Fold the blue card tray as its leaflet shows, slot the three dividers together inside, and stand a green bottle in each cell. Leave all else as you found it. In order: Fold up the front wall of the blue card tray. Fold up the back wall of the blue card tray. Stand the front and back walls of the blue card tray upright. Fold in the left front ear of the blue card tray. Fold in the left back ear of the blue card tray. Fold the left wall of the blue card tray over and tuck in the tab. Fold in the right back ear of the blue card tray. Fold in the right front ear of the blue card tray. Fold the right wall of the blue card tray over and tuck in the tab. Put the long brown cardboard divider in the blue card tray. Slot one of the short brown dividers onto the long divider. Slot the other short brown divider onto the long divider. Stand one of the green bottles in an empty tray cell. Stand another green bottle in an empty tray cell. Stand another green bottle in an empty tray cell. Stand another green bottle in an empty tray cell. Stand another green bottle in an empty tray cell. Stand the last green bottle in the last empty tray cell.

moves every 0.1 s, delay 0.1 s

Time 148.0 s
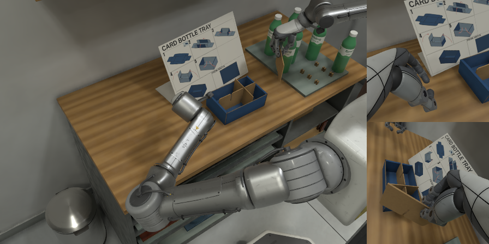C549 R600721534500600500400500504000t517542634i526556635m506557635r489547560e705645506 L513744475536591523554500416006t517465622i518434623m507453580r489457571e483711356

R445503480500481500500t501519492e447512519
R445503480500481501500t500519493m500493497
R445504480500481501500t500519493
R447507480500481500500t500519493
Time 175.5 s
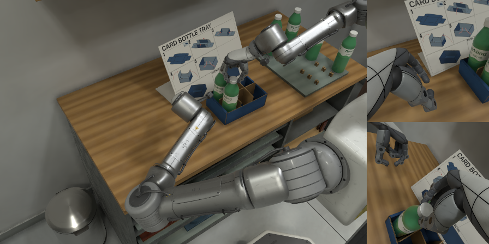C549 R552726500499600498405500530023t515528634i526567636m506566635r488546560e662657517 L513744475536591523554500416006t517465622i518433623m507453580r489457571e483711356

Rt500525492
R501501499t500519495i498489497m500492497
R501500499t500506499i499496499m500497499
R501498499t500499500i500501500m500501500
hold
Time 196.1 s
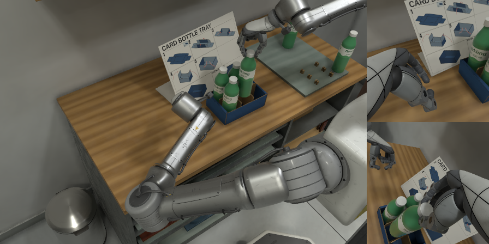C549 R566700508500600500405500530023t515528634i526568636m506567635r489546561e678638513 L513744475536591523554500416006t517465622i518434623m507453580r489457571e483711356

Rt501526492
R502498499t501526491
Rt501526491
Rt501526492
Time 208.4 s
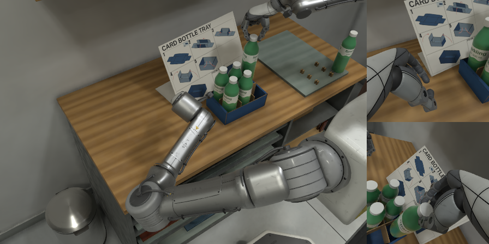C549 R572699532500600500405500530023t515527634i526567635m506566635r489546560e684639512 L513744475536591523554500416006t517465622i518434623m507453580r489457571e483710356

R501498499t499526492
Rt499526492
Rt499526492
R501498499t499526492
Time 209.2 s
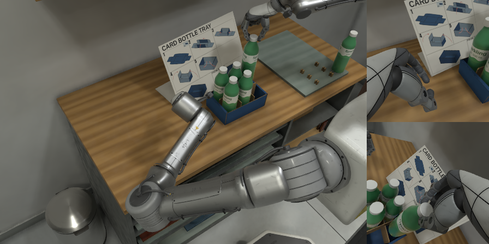C549 R572700532500600500405500530023t515527634i526567635m506566635r489546560e684639512 L513744475536591523554500416006t517465622i518434623m507453580r489457571e483710356

R499512500t499526492
R500512499t499526492
R502515499500500501500t499526492
R503519499t499526492i497486495m500488495
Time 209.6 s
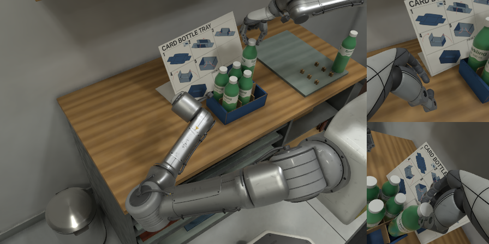C549 R571706533500600500405500530023t515527634i526567635m506566635r489546560e683642513 L513744475536591523554500416006t517465622i518434623m507453580r489457571e483710356

R503524499500500501500t499526492
R503527499500500502500t499526492e498516503
R503528499t498526492e497517503
R502525499t498526492e496517503
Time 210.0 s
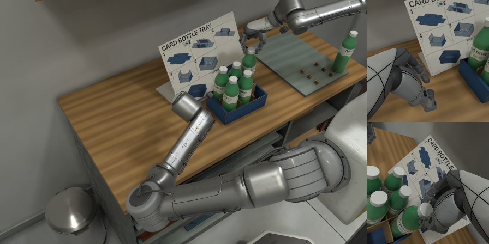C549 R572717533498600500405498530023t515527634i526567635m506567636r489546560e684648514 L513744475536591523554500416006t517465622i518433623m507453580r489457571e483710356

R501520499t498526492e497513502
R501514499t498526492
R501507498t498526492
R501502498t498526492
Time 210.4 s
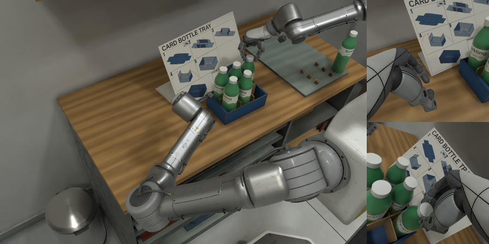C549 R572726533498600500405498530023t515527634i526567635m506567636r489546560e683653515 L513744475536591523554500416006t517465622i518433623m507453580r489457571e483711356

Rt498526492
Rt498526492
R501500499t498526492
Rt498526492
R501501499t498520494i498489496m500491496
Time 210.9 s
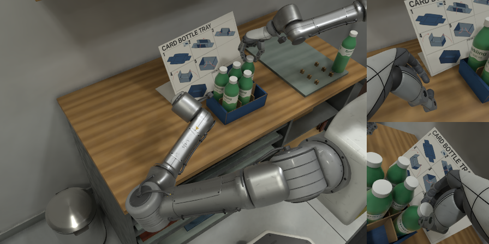C549 R572726533498600500405498530023t515527634i525567635m507567635r489546560e683654515 L513744475536591523554500416006t517465622i518434623m507453580r489457571e483710356

R501500499t499507499i499496499m500497499
R501499499t500499500i500501500m500501500
R501498499
R501496499i500501500m500501500
R501489499t500499500i500501500
R503480499t500497500i500503500m500503500
R511474501500501500500t499494500i500508500m500508500r500499503
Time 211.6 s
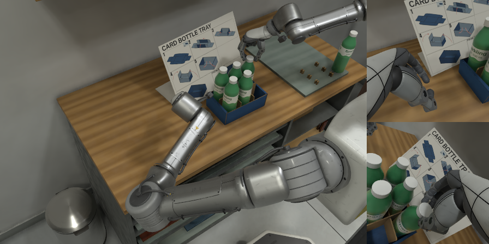C549 R572724533498600500405498530027t514525634i526570636m506569636r489546560e684653514 L513744475536591523554500416006t517465622i518434623m507453580r489457571e483710356

R521472505t499493500i500510500m500512500r500498506
R535476511500502500500t499494500i500509500m500511500r500497507
R546481515500503500500t500498500r500498507
R552487517499504499500t500501500e536485484
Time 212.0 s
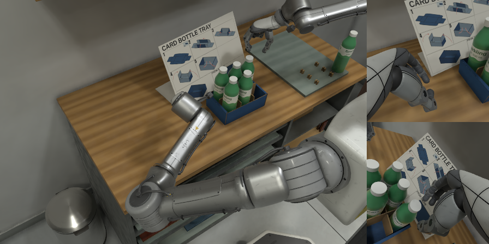C549 R580714536498600500405498532045t513519634i526580636m507580636r489544566e692646512 L513744475536591523554500416006t517465622i518434623m507453580r489457571e483710356

R553490517499503499500r500500503e534486483
R553492517500503499500e533490482
R553494517500503499500e532492481
R553496517500504499500
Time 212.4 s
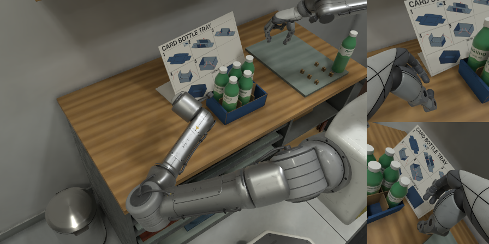C549 R599710542498600500407498536046t513519634i526582636m507583636r489543571e708641504 L513744475536591523554500416006t517465622i518434623m507453580r489457571e483710356

R553496517500504499500
R553497517500503499500
R553497517500503499500
R553499517500503499500
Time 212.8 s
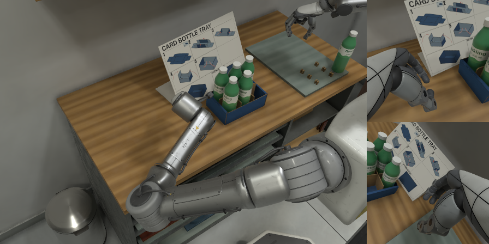C549 R624709551498600500409498541046t513520634i526582636m507583636r489543571e721638495 L513744475536591523554500416006t517465622i518434623m507453580r489457571e483710356

R553500517500503499500
R552501517500503499500
R552501517500504500500
R552502517500504499500
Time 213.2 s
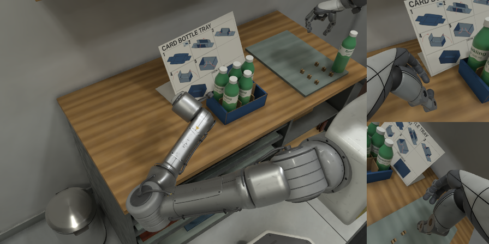C549 R647709559499600500411499545046t513520634i526582636m507583636r489543571e729637487 L513744475536591523554500416006t517465622i518434623m507453580r489457571e483710356

R553503517500503499500
R552505516500503499500
R552507516500503499500
R550508516500503499500
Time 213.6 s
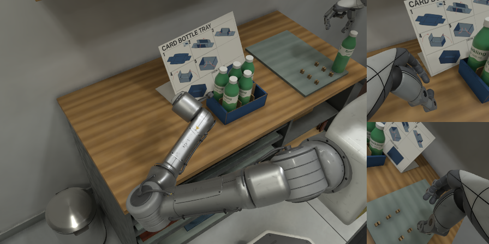C549 R669711566499600500413499549046t513520634i526582636m507583636r489543571e734637482 L513744475536591523554500416006t517465622i518433623m507453580r489457571e483710356

R547509515500503499500
R539509512500503499500
R529508508500502499500
R515504504
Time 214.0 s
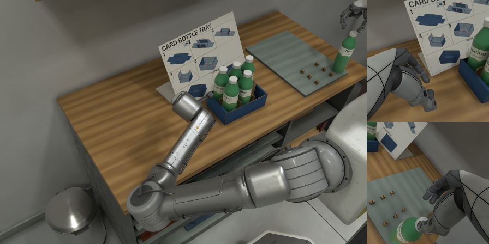C549 R686714573499600500415499553046t513520634i526582636m507583636r489543571e734638482 L513744475536591523554500416006t517465622i518433623m507453580r489457571e483710356

R505500500
hold
hold
hold
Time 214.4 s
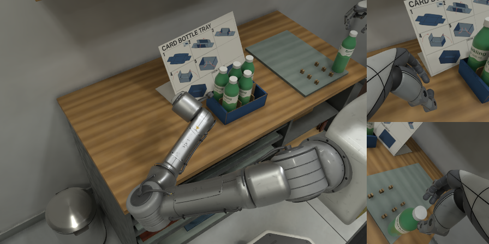C549 R692716575500600500416500553046t513520634i526582636m507583636r489543571e734639483 L513744475536591523554500416006t517465622i518433623m507453580r489457571e483710356

hold
R499499499
hold
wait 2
R499508498500501500500t501504500i500496500m500495500e495500505
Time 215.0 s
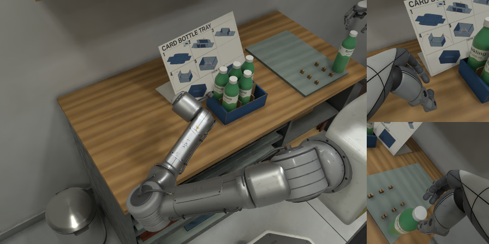C549 R692716575500600500416500554046t513520634i526582636m507583636r489543571e734639483 L513744475536591523554500416006t517465622i518434623m507453580r489457571e483710356

R498517499t501506500i500494500m500494500
R497515500i500494500m500494500
R499510498t501505500i500494500m500494500
R500503498t500500499i500494500m500494500
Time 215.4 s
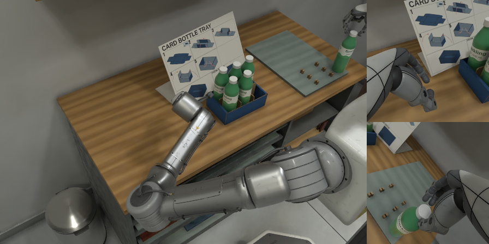C549 R691721575500600500416500554038t514524634i526577636m507578636r489543571e733639485 L513744475536591523554500416006t517465622i518434623m507453580r489457571e483710356

Rt500499500i500494500m500494500
Rt500499500i500494500m500494500
Ri500494499m500494499
Ri500493500m500494500
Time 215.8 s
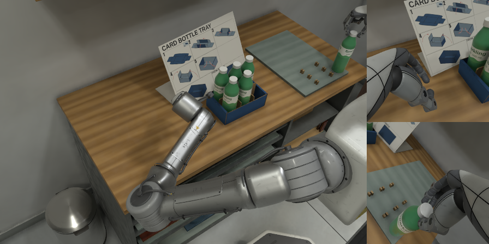C549 R692723575500600500416500554030t514524634i526570636m506571636r489543571e733640485 L513744475536591523554500416006t517465622i518433623m507453580r489457571e483710356

Rt500502499i500498499m500498499
Rt501513498i499496499m500496498r500500499
R500499498t502523495i498493497m500492496r500500497
Rt503528492i498488496m500488495
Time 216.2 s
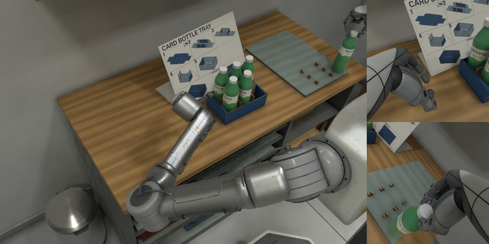C549 R691723575500600500416500554026t514524634i526566635m507567636r489543571e732640485 L513744475536591523554500416006t517465622i518433623m507453580r489457571e483710356

Rt502526492i498487495m499488494r500500497
R499497498t502527492i497485495m499486494r500500497
R499489498t502526492i497485495r500500497
R498479498t502526492r500500497
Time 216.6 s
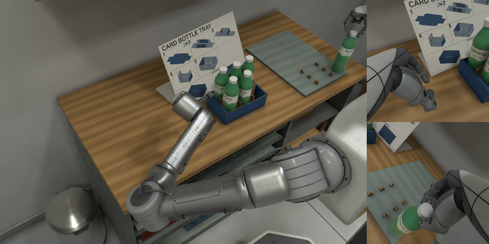C549 R691723575500600500416500554023t515527634i526566635m506566635r489543567e733640485 L513744475536591523554500416006t517465622i518434623m507453580r489457571e483710356

R492471494t502527492r500501497
R483467489501498500500t502527492r500501497
R471470483500497500500t502527492r500501497
R461475478500497500500t502527492r500501498
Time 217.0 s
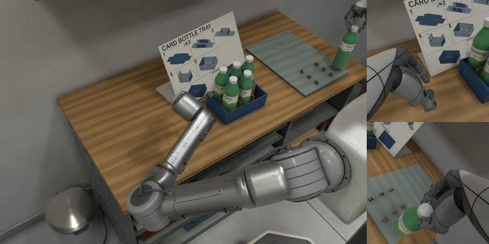C549 R688714573500600500415500553023t515527634i526566636m506566635r489544563e735637481 L513744475536591523554500416006t517465622i518434623m507453580r489457571e483710356

R454481474500497500500t502527492
R450484472500496500500t502527492r500502499
R449486471500496501500t502527492
R448487471500496501500t502527492m500488495
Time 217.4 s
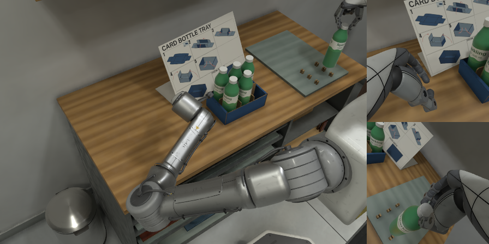C549 R670706564501600500413500549023t515527634i526566636m506566635r489546561e736635479 L513744475536591523554500416006t517465622i518434623m507453580r489457571e483710356

R448488471500496501500t502527492
R448489471500496500500t502527492
R448490470500496500500t502527492m499487494
R448491471500496501500t502527492e484499517
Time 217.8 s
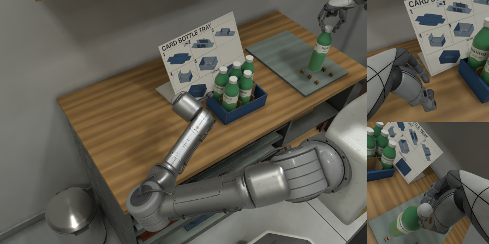C549 R652703554500600500411500545023t515527634i526566636m507566636r489547560e734635482 L513744475536591523554500416006t517465622i518433623m507453580r489457571e483710356

R448492470500496501500t502527492
R448491470500496501500t502527492
R448493470500496500500t502527491
R448493471500496500500t502527491
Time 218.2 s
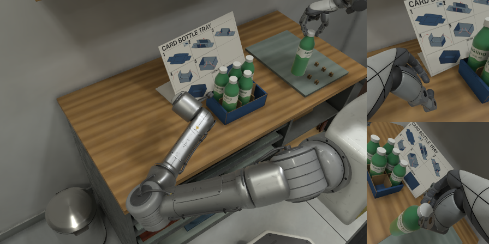C549 R630700542500600500408500540023t515527634i526566636m507566636r489547560e727635489 L513744475536591523554500416006t517465622i518434623m507453580r489457571e483710356

R447494471500496500500t502527492
R448494471500496501500t502527492
R450495471500496501500t502527492e463502524
R452496473500497501500t502527492e461502523
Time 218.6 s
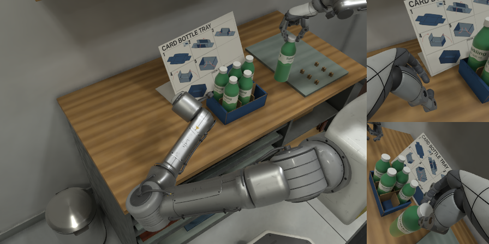C549 R605698529501600500406501534023t515527634i526566636m507566636r489547560e715637499 L513744475536591523554500416006t517465622i518434623m507453580r489457571e483710356

R455498477500498501500t502527492e461503521
R461501483t502527492
R469502489500499500500t502527492
R477501492t502527492
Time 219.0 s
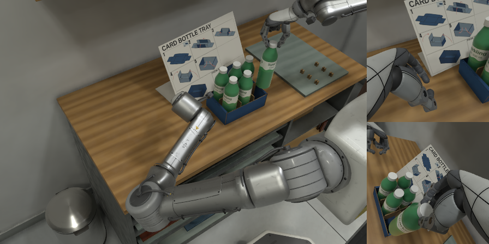C549 R586698520500600500405500531023t515527634i526566636m507566636r489547560e699638507 L513744475536591523554500416006t517465622i518434623m507453580r489457571e483710356

R487499495t502527492
Rt502527492
Rt502527492
Rt502527492
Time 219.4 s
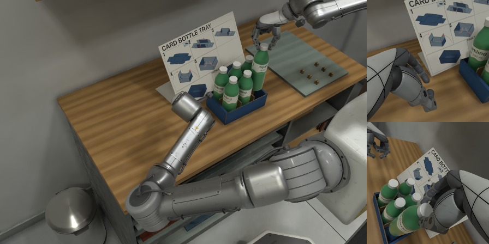C549 R580699518501600500405501531023t515527634i526566636m507566636r489547560e693639510 L513744475536591523554500416006t517465622i518433623m507453580r489457571e483710356

Rt502527492
Rt502527492
R501498499t502527492
R501498499t502527492
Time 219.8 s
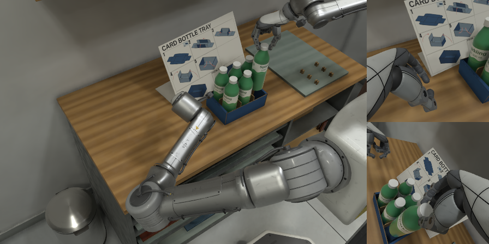C549 R580699518500600500405500531023t515527634i526566636m507566636r489547560e693639510 L513744475536591523554500416006t517465622i518434623m507453580r489457571e483710356

Rt501527492
Rt501527492
Rt501527492
Rt501527492
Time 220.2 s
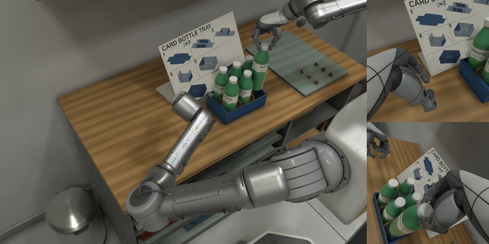C549 R580700518500600500405500531023t515527634i526566636m507566636r489547560e693640510 L513744475536591523554500416006t517465622i518434623m507453580r489457571e483710356

R502500499t501527492
R504506499t501527492
R504510499t501527492
R503512499t501527492
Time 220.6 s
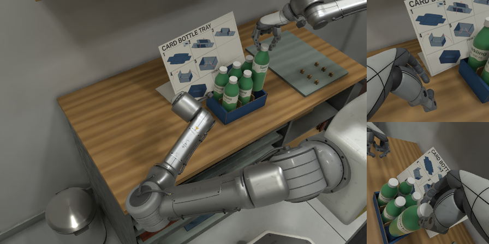C549 R580701518500600500405500531023t515527634i526566636m507566636r489547560e694640510 L513744475536591523554500416006t517465622i518433623m507453580r489457571e483710356

R502514498t501527492
R501517498t501527492
R501522498501500501500t501527492
R501526499t501527492
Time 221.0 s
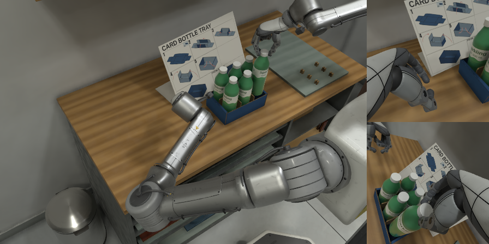C549 R581708518500600500405500531023t515527634i526566636m507566636r489547560e694644511 L513744475536591523554500416006t517465622i518434623m507453580r489457571e483710356

R501528498t501527492
R501527498t501527492e496516503
R501523498t501527492e496514503
R501517499t501527492m499488495e497513502
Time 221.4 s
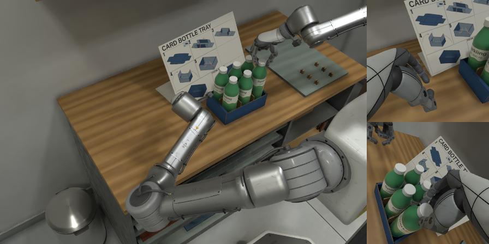C549 R581720518499600500405499531023t515527634i526566636m507566636r489547560e693652512 L513744475536591523554500416006t517465622i518434623m507453580r489457571e483711356

R501509499t501527492e498507502
R501506498t501527492
R500500499t501527492m500488495
Rt501527492
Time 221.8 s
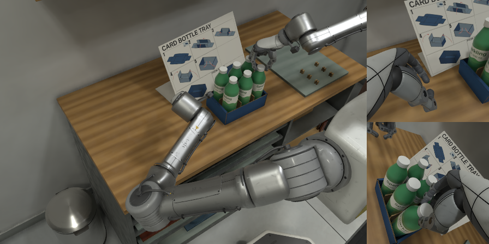C549 R581726518499600501405499531023t515527634i526566636m506566636r489547560e693655512 L513744475536591523554500416006t517465622i518433623m507453580r489457571e484709356

Rt501527492
Rt501527492
Rt501527492
R501500498t500514497i499493498m500494498
R501499498t500501500i500499500m500499500
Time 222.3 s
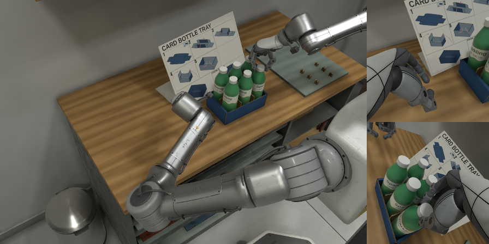C549 R581726518499600501405499531023t515527634i526566636m506566636r489547560e693655512 L513744475536591523554500416006t517465622i518434623m507453580r489457571e484710356

R501498498t500499500i500501500m500501500
R500497499
R500490499t500500499i500501500m500501500
R500478499i500501500m500501500
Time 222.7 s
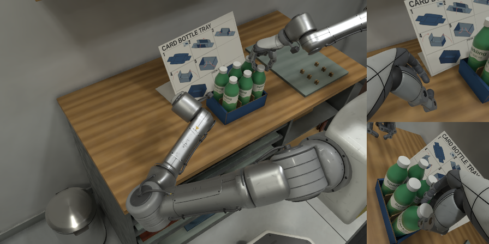C549 R581725518500600501405499531027t514524634i526568636m506568636r489547560e693655512 L513744475536591523554500416006t517465622i518434623m507453580r489457571e484710356

R506472502t499496499i500505499m500505499
R516475510t499494500i499510499m500511499r500498505
R528482519t499492500i499512499m500512499r500497507
R538488527t499495500i499510500m500509500r500497507
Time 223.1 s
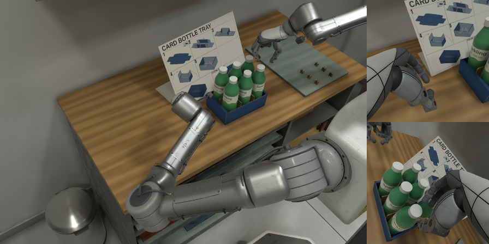C549 R584716520499600501405499531035t514521634i526572635m506573635r489546561e696649511 L513744475536591523554500416006t517465622i518433623m507453580r489457571e484710356

R545490532t500499500r500499506
R547491534t500502500r500500504e530484482
R542491531e524485484
R534492525
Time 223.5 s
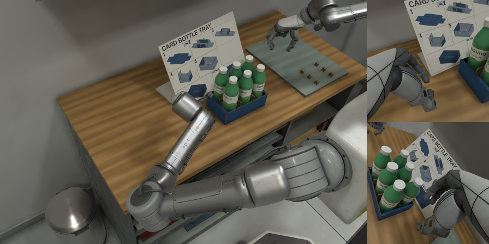C549 R601712533499600501405499531048t513518634i525582635m506582635r489543570e710643504 L513744475536591523554500416006t517465622i518433623m507453580r489457571e484710356

R523495516r500500501
R511497507
hold
hold
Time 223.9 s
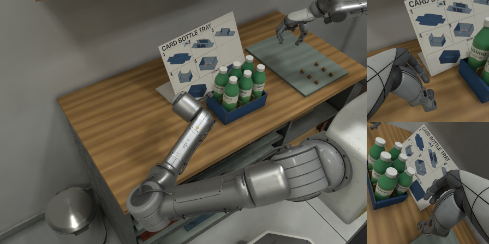C549 R611710541499600500405499531046t513519634i525582635m506582635r489544571e715640500 L513744475536591523554500416006t517465622i518433623m507453580r489457571e484710356

hold
hold
hold
R500499498
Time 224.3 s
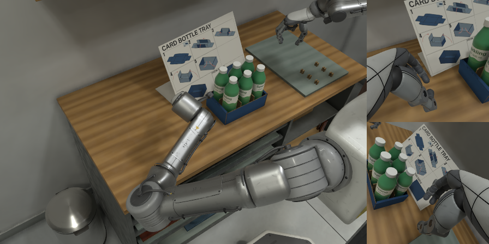C549 R611710541499600501405499531046t513519634i525582635m506582635r489544571e715640500 L513744475536591523554500416006t517465622i518434623m507453580r489457571e484710356

hold
hold
hold
hold
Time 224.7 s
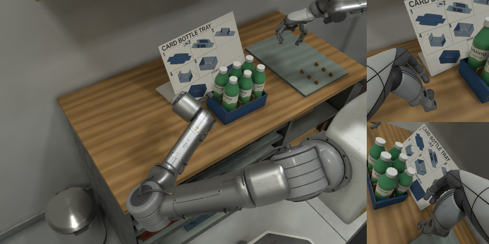C549 R611710541499600501405499531046t513519634i525582635m506582635r489544571e715640500 L513744475536591523554500416006t517465622i518434623m507453580r489457571e484710356

hold
hold
hold
hold
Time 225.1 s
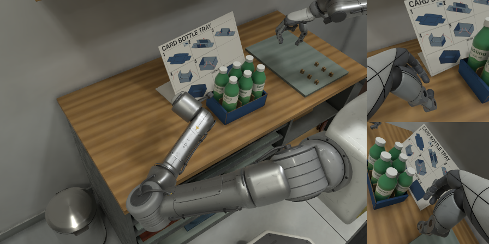C549 R611710541499600501405499531046t513519634i525582635m506582635r489544571e715640500 L513744475536591523554500416006t517465622i518434623m507453580r489457571e484710356

done
